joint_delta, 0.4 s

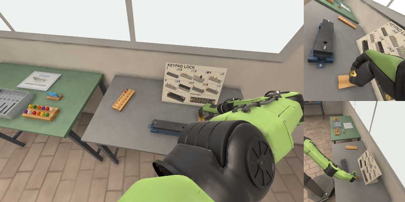R joints -53 66 60 30 66, 165 -617 78, 0 0 -100, 100 1 0, 16, tips 16 32 124, 24 64 125, 7 62 125, -10 43 56. Torso joints 912. Base. Head -46 52. Camera 103 -55 811, 43 -45 -78, -72 -70 0

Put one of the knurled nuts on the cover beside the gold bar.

R495539602399532485t501515495i499492498m500492497r500500500 T498 B500500500
